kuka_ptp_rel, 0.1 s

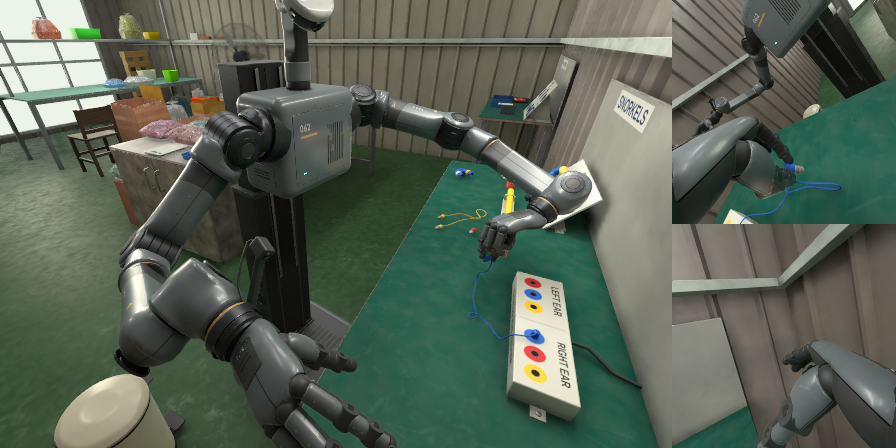R joints -14 45 31 103 -102 35 -154, 557 -455 243, 69 50 -52, 70 -64 32, 96, tips 17 -13 122, 29 106 123, 6 107 125, -18 107 121. L joints 69 42 -80 47 -38 93 55, 567 101 106, -9 -30 -95, 68 68 -28, 0, tips 17 -35 124, 25 -59 125, 6 -44 67, -13 -41 60. Torso joints 630. Base. Camera 651 -610 559, -53 67 -51, 79 62 0

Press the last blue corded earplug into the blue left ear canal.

L: PTP_REL {A1 -1.34, A2 1.13, A3 1.60, A4 1.92, A5 0.97, A6 -3.32, A7 0.53}
